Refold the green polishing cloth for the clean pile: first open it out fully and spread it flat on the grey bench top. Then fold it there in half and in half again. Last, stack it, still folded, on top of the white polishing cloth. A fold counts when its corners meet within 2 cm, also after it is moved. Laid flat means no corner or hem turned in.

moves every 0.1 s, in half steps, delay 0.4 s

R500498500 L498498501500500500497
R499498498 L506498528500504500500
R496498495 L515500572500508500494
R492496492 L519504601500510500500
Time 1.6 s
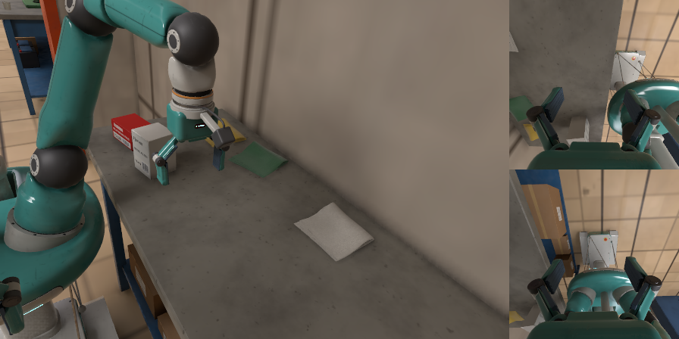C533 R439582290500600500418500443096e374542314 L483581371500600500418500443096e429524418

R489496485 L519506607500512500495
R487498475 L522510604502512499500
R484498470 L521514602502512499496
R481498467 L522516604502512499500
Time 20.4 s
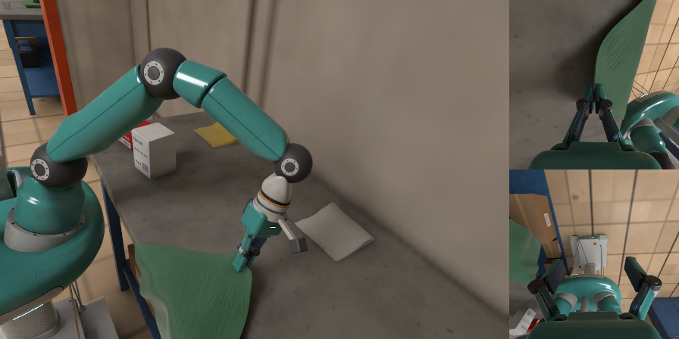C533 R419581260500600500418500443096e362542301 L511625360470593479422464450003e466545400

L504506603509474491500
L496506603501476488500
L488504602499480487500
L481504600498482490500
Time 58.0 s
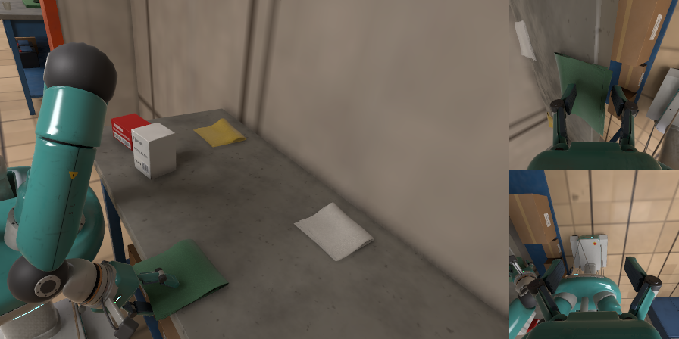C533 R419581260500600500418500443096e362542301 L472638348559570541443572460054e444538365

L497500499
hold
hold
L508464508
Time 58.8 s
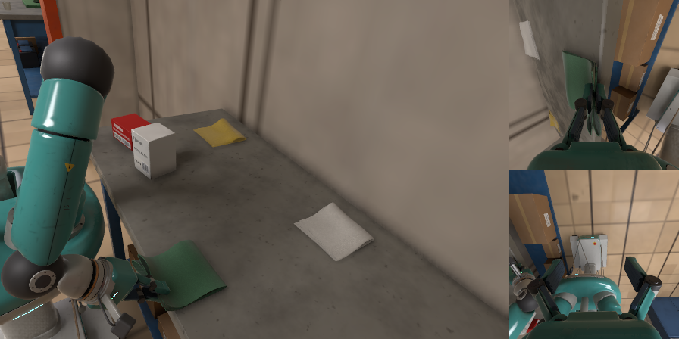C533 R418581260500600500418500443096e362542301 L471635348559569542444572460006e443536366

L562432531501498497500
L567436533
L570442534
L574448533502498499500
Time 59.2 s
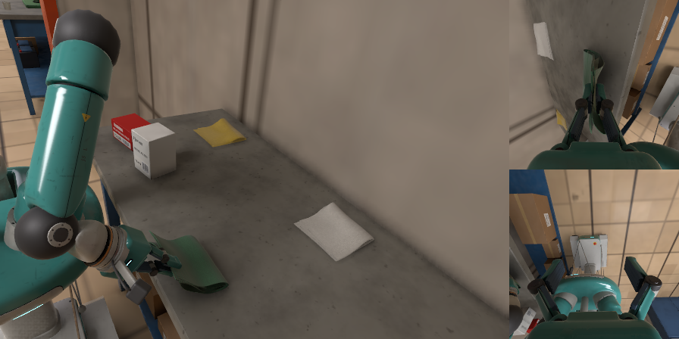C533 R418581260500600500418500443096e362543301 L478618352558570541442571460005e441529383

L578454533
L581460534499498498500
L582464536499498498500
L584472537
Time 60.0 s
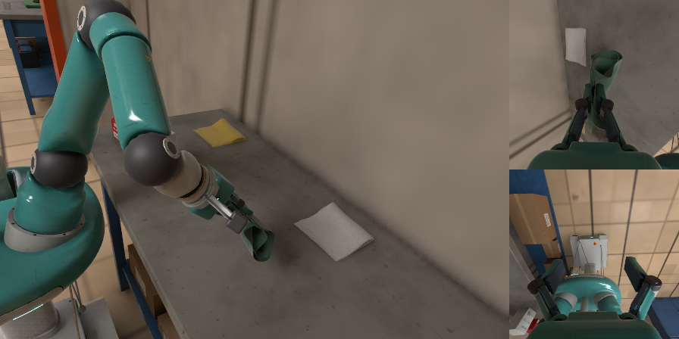C533 R419581260500600500418500443096e362542301 L510596367557570543444571458005e443527400

L588496540
L588498540501500497500
L588498540502500495500
L586498540
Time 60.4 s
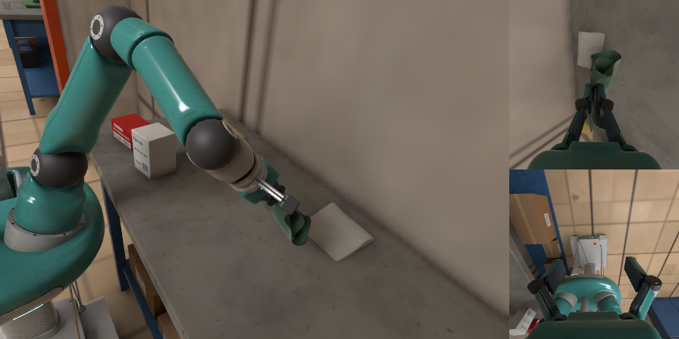C533 R419581260500600500418500443096e362542301 L526593375557570544444571458005e448530400

L585498539502502495500
L587498538
L582500536503500497500
L551500521
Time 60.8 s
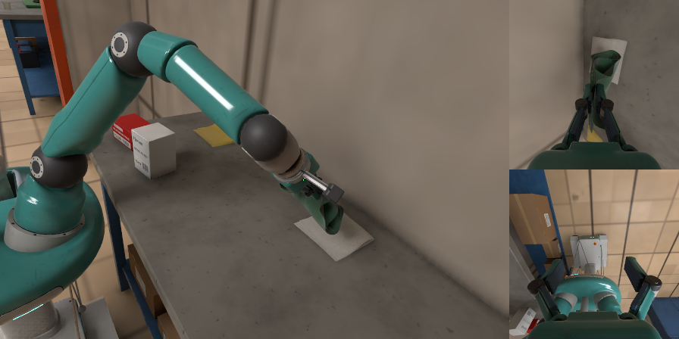C533 R419581260500600500418500443096e362542301 L548592385558569544445573458005e456536399

L516500506
L499498498
hold
hold
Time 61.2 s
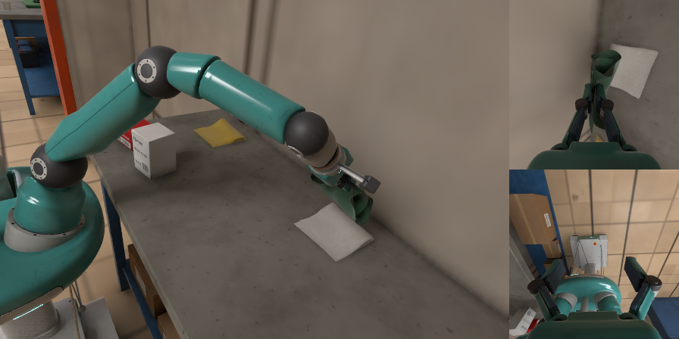C533 R419581260500600500418500443096e362542301 L566592394559567545447574460005e466545397

hold
hold
hold
hold
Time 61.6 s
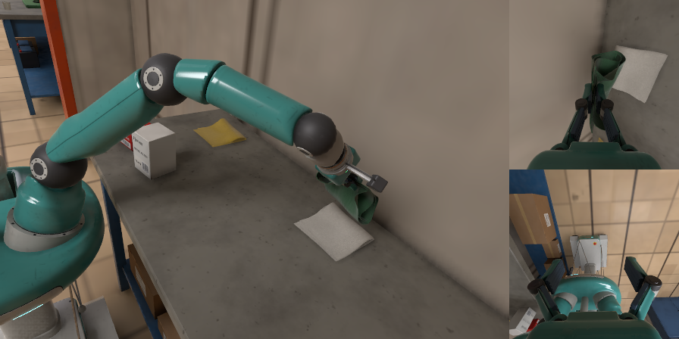C533 R418581260500600500418500443096e362542301 L568592395560566546447575460005e468546396

hold
hold
hold
hold
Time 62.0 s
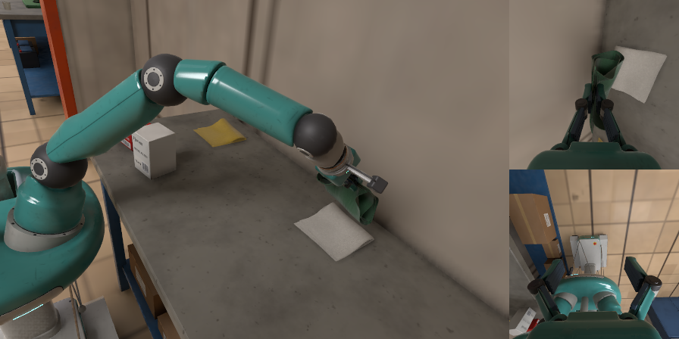C533 R419581260500600500418500443096e362542301 L569592395560566545447575460005e468546396

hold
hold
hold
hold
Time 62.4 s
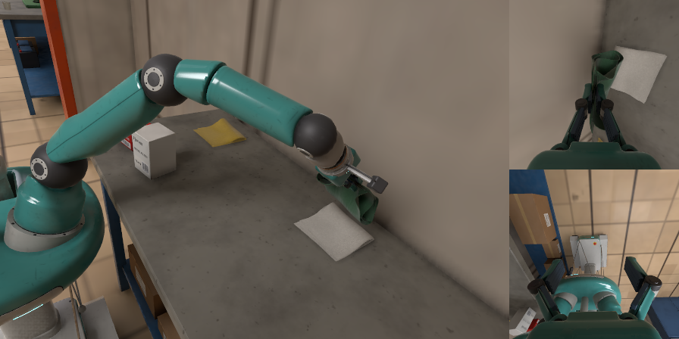C533 R419581260500600500418500443096e362542301 L569592395559566545447575460005e468546396

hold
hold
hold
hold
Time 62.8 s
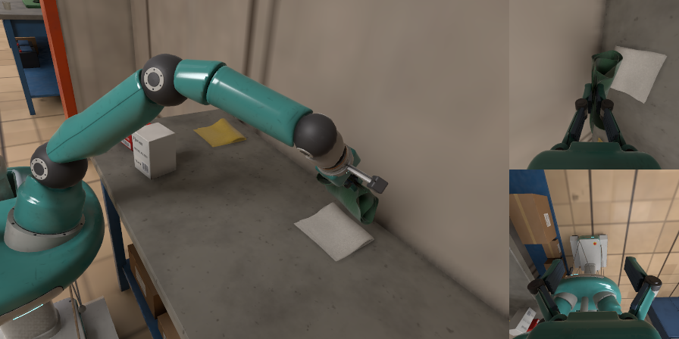C533 R419581260500600500418500443096e362542301 L569592395559566545447575460005e468546396

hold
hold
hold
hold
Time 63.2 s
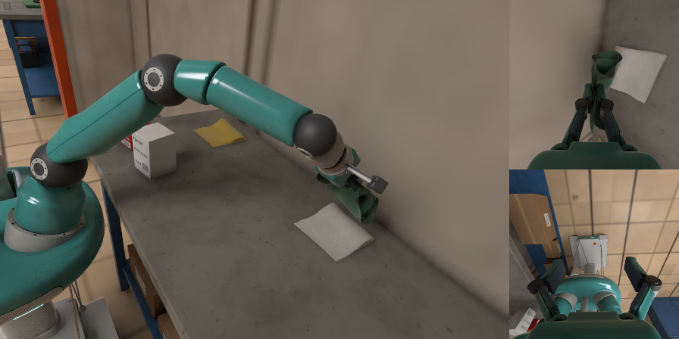C533 R419581260500600500418500443096e362542301 L569592395559566545447575460005e468546396

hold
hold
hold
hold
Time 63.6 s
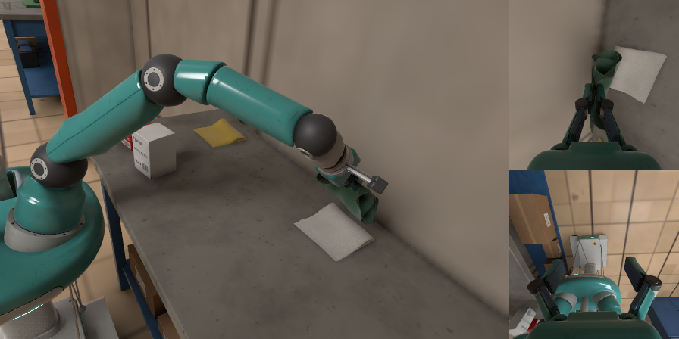C533 R419581260500600500418500443096e362542301 L569592395559566545447575460005e468546396

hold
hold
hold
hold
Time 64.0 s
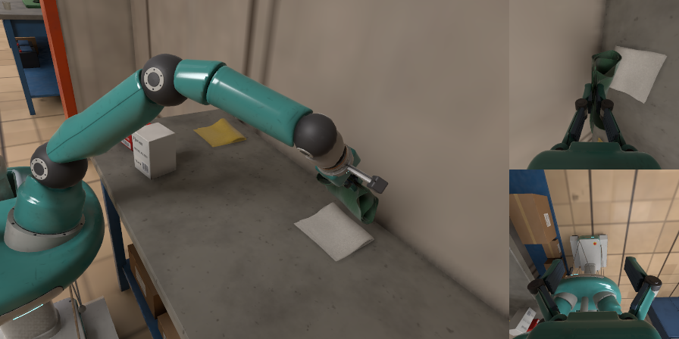C533 R419581260500600500418500443096e362542301 L569592395559566545447575460005e468546396

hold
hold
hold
L502498504501500497500
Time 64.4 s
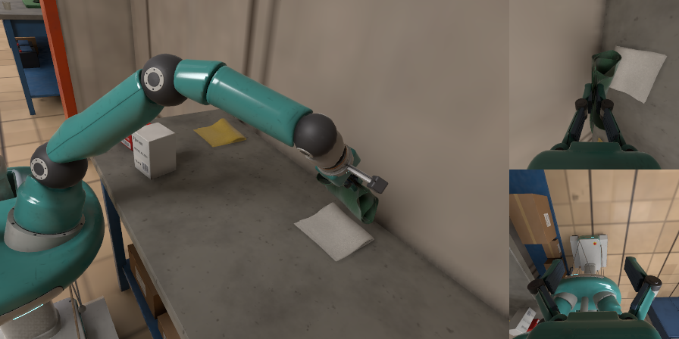C533 R419581260500600500418500443096e362542301 L569592395559566545447575460005e468546396

L521508517503500497500
L540520530504500494500
L542536531504500494500
L530546524504500494500
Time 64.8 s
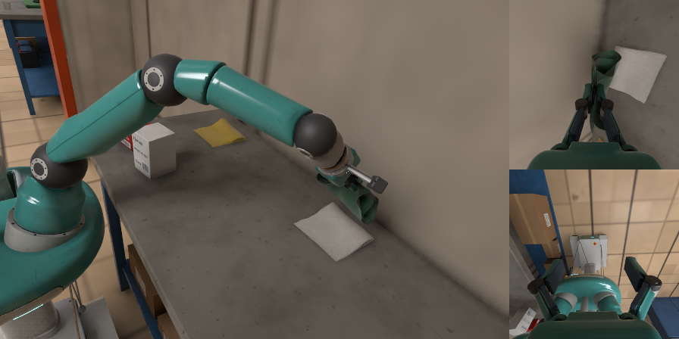C533 R419581260500600500418500443096e362542301 L569592395559566545447575460005e468546396

L509554509
L492558497
L482560488
L475558483
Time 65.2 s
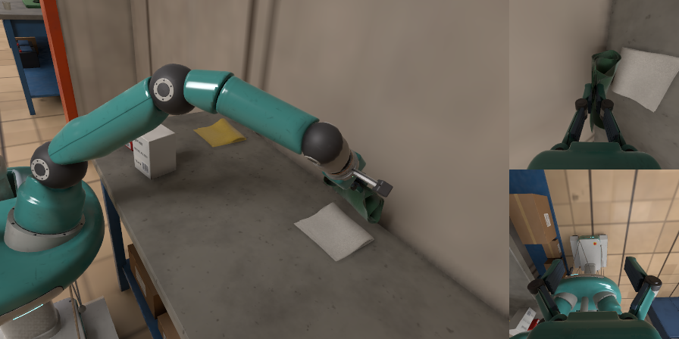C533 R419581260500600500418500443096e362542301 L575597400561563547449577462005e472551397

L468552477
L462546473
L458540470
L458538470
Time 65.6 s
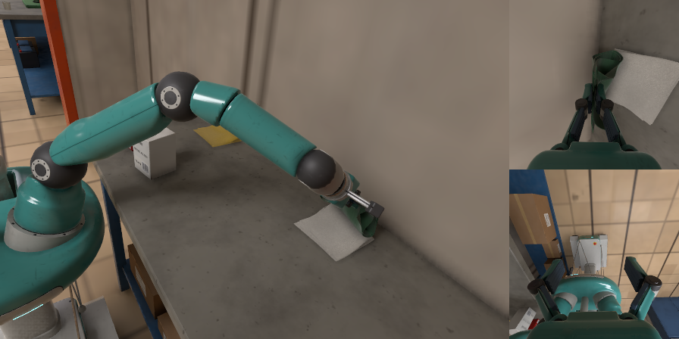C533 R419581260500600500418500443096e362542301 L575610400562562548451579462005e474554397

L477544484
L497548499
L505532506
L502510504
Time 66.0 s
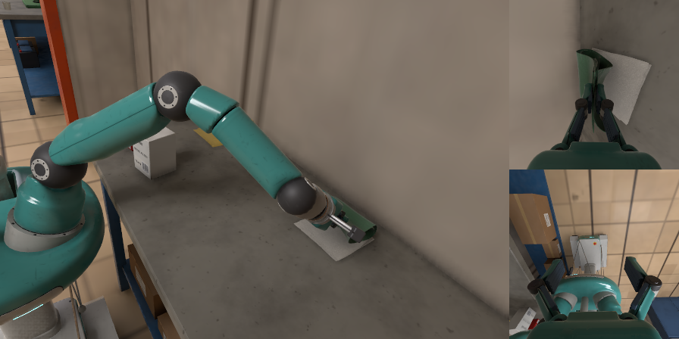C533 R419581260500600500418500443096e362542301 L567621394563562548451579463005e473553395

hold
hold
hold
L501498502500500500510
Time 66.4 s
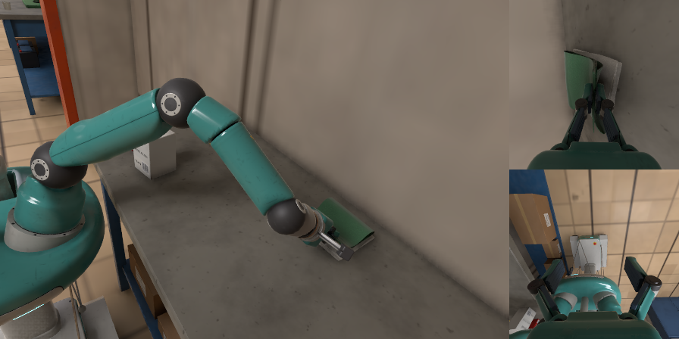C533 R419581260500600500418500443096e362542301 L565630392562562548451579463005e475556394

L498496501500500500509
hold
hold
L500496500500500500507
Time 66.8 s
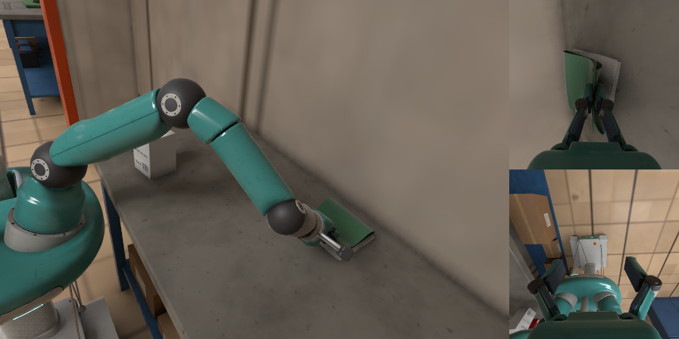C533 R419581260500600500418500443096e362542301 L565631392563562548451579462005e475556394

L494494496
L484494489500500500510
L477490484
L471486480498500501506
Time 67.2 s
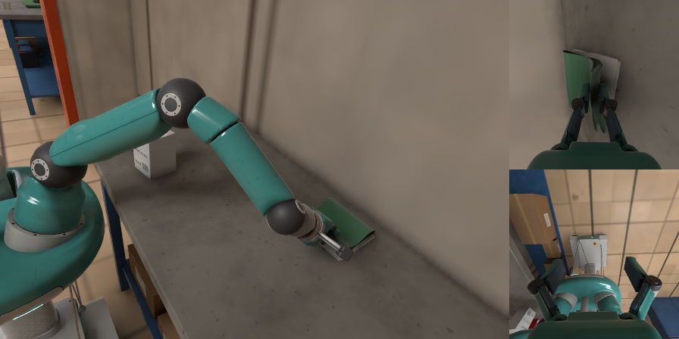C533 R419581260500600500418500443096e362542301 L565631392563562548451579463014e475556394

L465478476
L459470472500500500513
L456458469495500509500
L456448469487500519520
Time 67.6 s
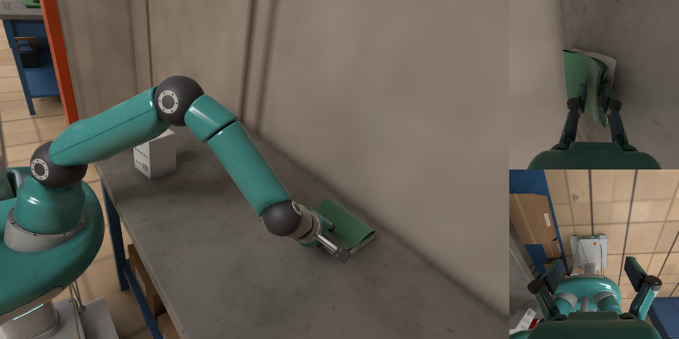C533 R419581260500600500418500443096e362542301 L562630390563562548451579463024e474554393

L456444469482500523500
L458446469482500523520
L458448469483500525500
L458448469481500526519
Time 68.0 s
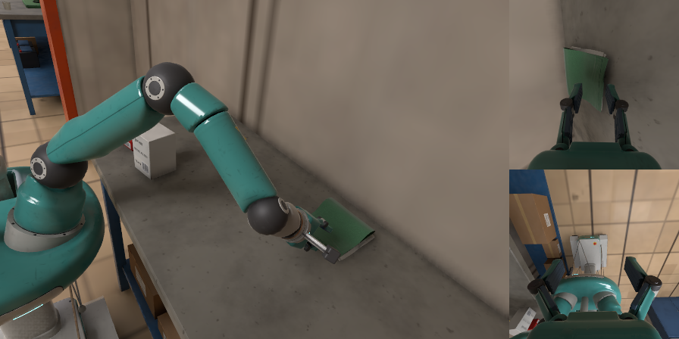C533 R419581260500600500418500443096e362542301 L554624384561564546449577461042e469548393

L458450469480500524500
L459452472482500523500
L472466482488500516500
hold
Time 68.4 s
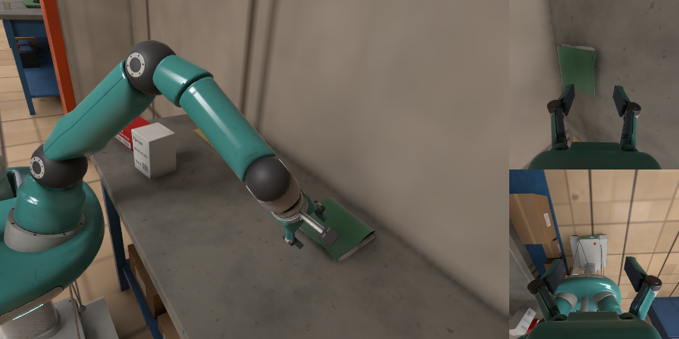C533 R418581260500600500418500443096e362542301 L545614378551577538438563453066e461540395

L500498500
hold
hold
hold
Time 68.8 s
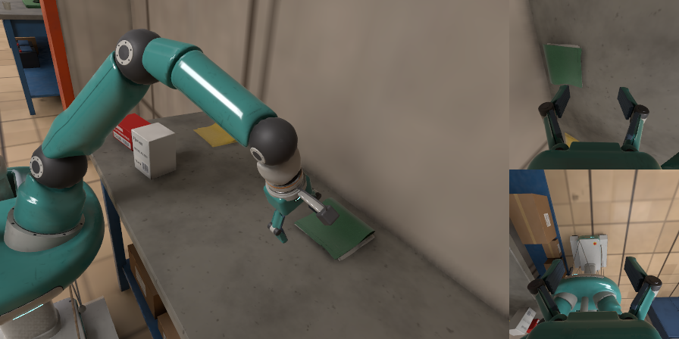C533 R418581260500600500418500443096e362542301 L536603371536590526428544446080e458537396

hold
hold
hold
hold
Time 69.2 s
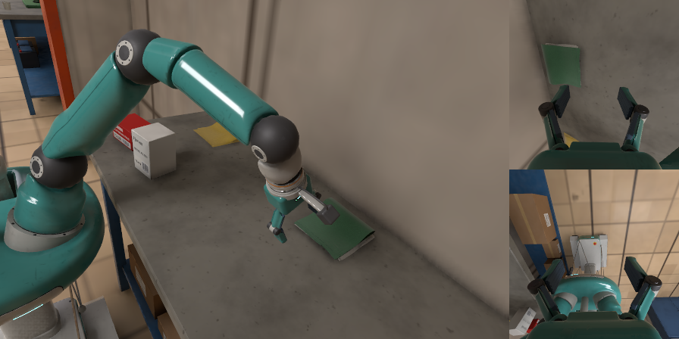C533 R419581260500600500418500443096e362542301 L536603371535590526428544446080e458537396

hold
hold
hold
hold
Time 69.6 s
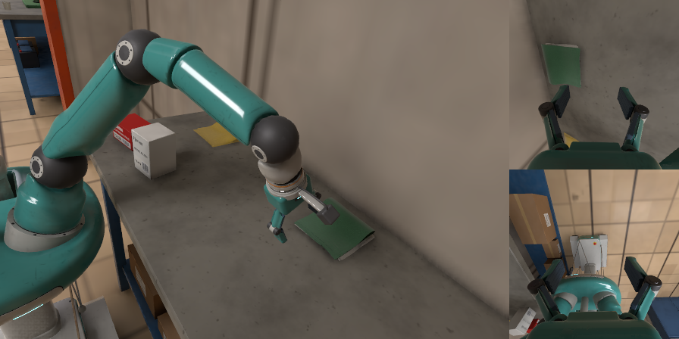C533 R419581260500600500418500443096e362542301 L536603371535590526428544446080e458537396

hold
hold
hold
hold
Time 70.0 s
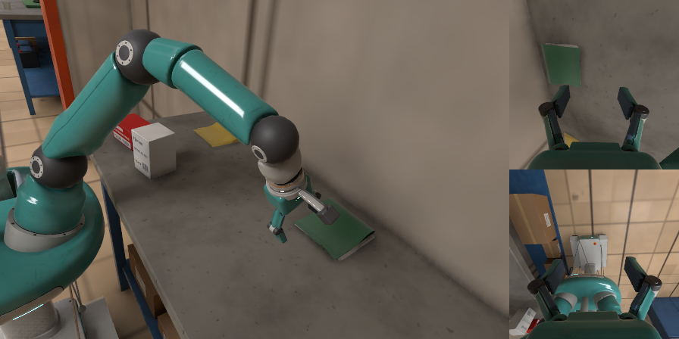C533 R419581260500600500418500443096e362542301 L536603371535590526428544446080e458537396

done
